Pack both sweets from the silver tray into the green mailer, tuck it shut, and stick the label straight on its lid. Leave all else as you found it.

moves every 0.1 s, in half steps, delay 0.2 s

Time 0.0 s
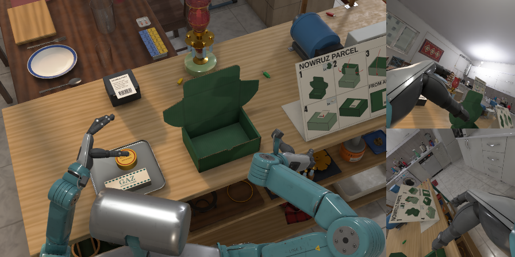C551 R559769447504543590588540476096t515488623i521606624m504606625e573725353 L433763455587512547538543418096t515512623i521394624m504394625e378835391

hold
R500496500 L500494500
R501484497e511498503 L501484497e508486498
R501470496e519488507 L501470496e513474489
R501458496e517474507 L501458496e513460488
R499450498502500499500e512468505 L499450498e511452494
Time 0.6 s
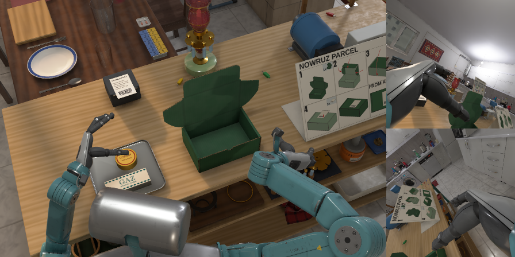C551 R559767447505543590588540476096t515488623i521606624m504606625e574725353 L433761455587512547538543418096t515512623i521394624m504394625e379834392

R500448500e509464503 L498448501500500500500e510452497
R500456500e508462504 L500454500e508454491
R500456500e506460504 L502456499e507456489
R500458500e503460503 L500458500e506456487
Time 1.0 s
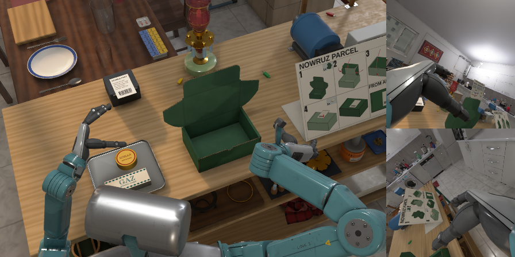C551 R559755446505542591589540477096t515488623i521606624m504606625e577719354 L433749454587512547538543418096t515512623i521394624m504394625e381824391

R501460502e503458503 L498460501e505458488
R499458503e503460503 L499460503e505458490
R498460501e503460503 L501460502e505458490
R500462500e503460501 L500462500e505458488
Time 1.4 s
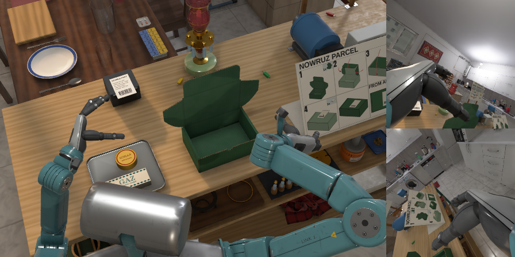C551 R559746446505542591589540477096t515488623i521606624m504606625e578710355 L433740454587512547538543418096t515512623i521394624m504394625e383814388

R501462502e503460501 L500462500e505458488
R501462502498500501500e501460504 L501460502e505458490
R501466502e502460506 L499466503e506462487
R499476503e504466507 L499478503e505470482
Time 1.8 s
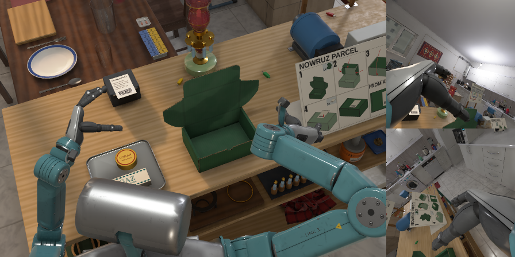C551 R559738446505542590589540477096t515488623i521606624m504606625e578701356 L433731454587512547538543418096t515512623i521394624m504394625e384805386

Le505486488
L501500502
hold
hold
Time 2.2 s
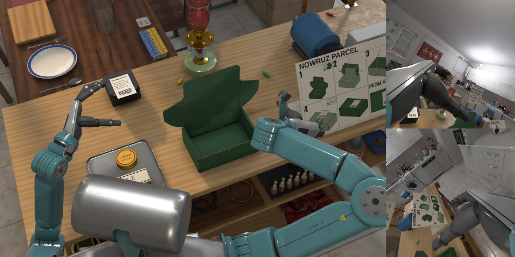C551 R559734447505543590588540476096t515488623i521606624m504606625e579694357 L433728454587512547538543418096t515512623i521394624m504394625e385799383

hold
hold
B500496501
B502489504
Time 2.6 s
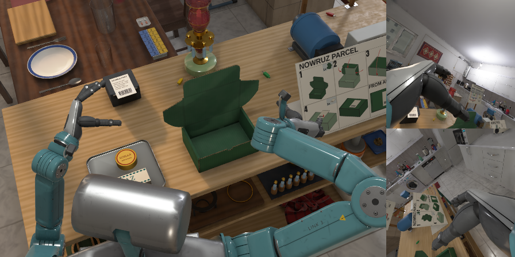C551 R559734447505543590588540476096t515488623i521606624m504606625e579694357 L433728455587512547538543418096t515512623i521394624m504394625e385799383

B503480507
B504471510
B505464512
B507457515
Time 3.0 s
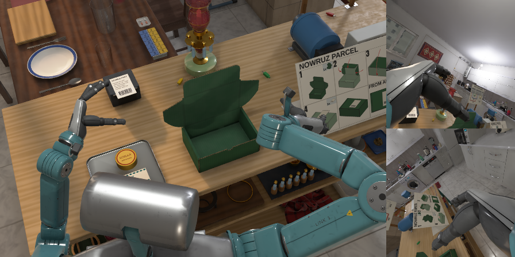C551 R563733450503543590589540478096t515488623i521606624m504606625e583694360 L436728456587512548539543419096t515512623i521394624m504394625e389799384

B508451517
B508445519
B509441520
B510438521
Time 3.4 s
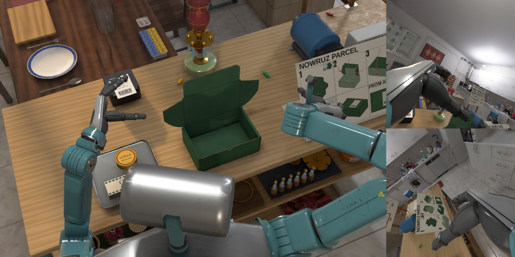C551 R577734461499543590590540482096t515488623i521606624m504606625e600694370 L450728460584512553543543421096t515512623i521394624m504394625e405799386

B510435522
B511434523
B511433523
B510434523
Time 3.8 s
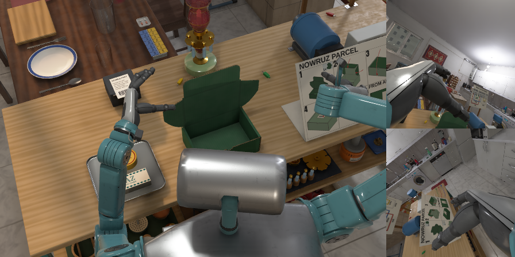C551 R593734474494543590591540487096t515488623i521606624m504606625e624694387 L467728466581512558548543424096t515512623i521394624m504394625e428799390

B510436522
B510440521
B509444519
R498500501 B508448518
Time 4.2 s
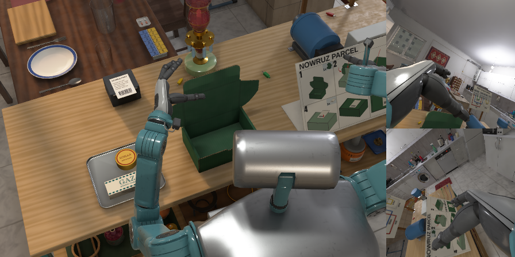C551 R614734494486543589591540495096t515488623i521606624m504606625e648694408 L488728476576512564554543428096t515512623i521394624m504394625e453799396

B507454516
B506461513
B505468511
B503476508
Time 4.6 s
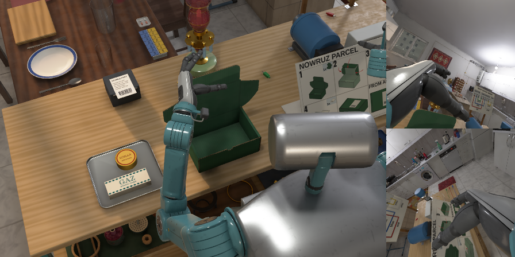C551 R627734509481543588591540500096t515488623i521606624m504606625e666694425 L502728484573512568558543431096t515512623i521394624m504394625e472799402

B502484505
B501493503
hold
hold
